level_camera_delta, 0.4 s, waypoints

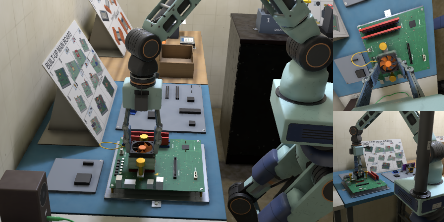R -45 632 966, 0 100 -1, 100 0 -3, 58. Base. Camera 727, 2 48 88, 100 -3 0

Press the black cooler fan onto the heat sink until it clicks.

R500500499500499500511
